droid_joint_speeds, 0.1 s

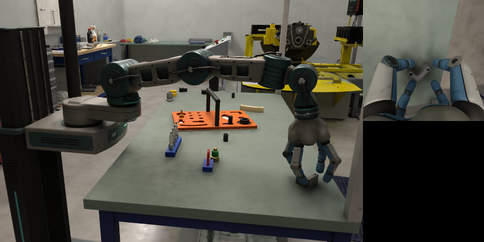R joints 9 4 71 28 0 69 26, 807 -160 35, 19 -4 -98, 76 -63 17, 64, tips 0 -42 157, 41 0 157, 0 41 158, -42 0 157. Torso joints 591. Base. Camera 613 -1022 436, -18 94 -30, 98 19 0

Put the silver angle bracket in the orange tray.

[-0.02, 0.02, -0.03, 0.08, 0.00, -0.04, 0.00, 0.60, 0.000, 0.000, 0.000, 0.000, 0.000, 0.000, 0.000, 0.000, 0.000, 0.000, 0.000, 0.000, -0.001, 0.000, 0.000, 0.00]
